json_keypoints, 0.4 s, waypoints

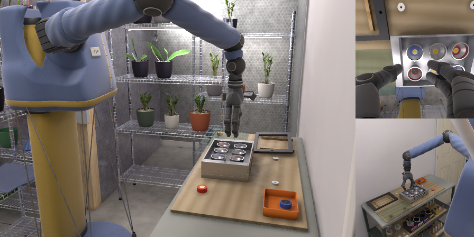R 806 -155 145, 1 -1 -100, -15 -99 1, 54, tips 0 -39 176, 15 38 178, -15 38 178. Base. Camera 870 -1510 551, -21 94 -26, 98 22 -1
{"arm": {"points": [804.9, -153.8, 265.0, 811.6, -117.9, 144.8, 800.2, -191.3, 145.2], "thumb": [0.0, -38.9, 176.3], "index": [15.2, 37.8, 178.2], "middle": [-15.2, 37.8, 178.0]}, "base": [0.0, 0.0, 0.000]}

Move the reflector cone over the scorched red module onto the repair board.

{"arm": {"points": [765.3, -151.5, 254.3, 745.2, -121.2, 134.0, 786.7, -183.2, 134.6], "thumb": [0.0, -39.2, 176.3], "index": [15.2, 37.2, 178.2], "middle": [-15.2, 37.7, 178.0]}}
